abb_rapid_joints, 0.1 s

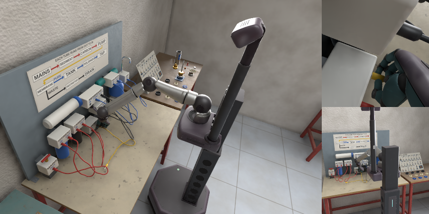R joints 0 87 46 53 95 -63 -22, 712 151 48, 35 30 -89, -5 -94 -34, 0, tips 13 40 103, 18 61 107, 7 45 62, -10 43 56, -22 42 51. Torso joints 779. Base. Camera 44 1063 1161, 19 -76 -62, -93 -35 14
MoveAbsJ [0.5,87.4,45.9,53.1,95.1,-62.7,-21.9], vmax, fine, tool0;
g_MoveTo 0.0;
Set_thumb [12.9,40.2,102.7];
Set_index [18.1,61.1,106.9];
Set_middle [6.6,44.7,62.3];
Set_ring [-10.4,43.1,55.9];
Set_little [-22.2,41.8,50.8];
Set_torso [779.2];
Set_base [0.0,0.0,0.0];

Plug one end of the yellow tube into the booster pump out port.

MoveAbsJ [0.4,87.5,46.0,52.3,94.9,-62.5,-22.6], vmax, fine, tool0;
g_MoveTo 0.5;
Set_thumb [17.8,55.3,93.7];
Set_index [22.1,40.1,95.9];
Set_middle [6.6,44.7,62.4];
Set_ring [-10.5,43.0,55.5];
Set_little [-21.8,41.8,51.0];
